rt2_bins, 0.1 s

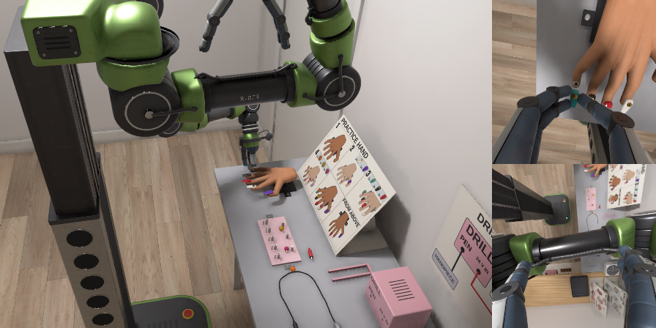R 276 -197 1628, 0 0 -100, 100 0 0, 126, tips 0 -75 146, 12 74 147, -12 74 147. L 434 332 867, 0 5 -100, 7 -100 -5, 7, tips 0 13 145, 12 -12 147, -12 -10 146. Base. Camera 88 -982 2021, 19 74 -65, 98 -22 3

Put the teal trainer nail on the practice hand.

0 128 128 128 128 128 128 0 128 128 128 128 128 128 128 128 128 130 128 127 128 128 132 255 128 128 128 128 128 128 128 128 128 128 128 128
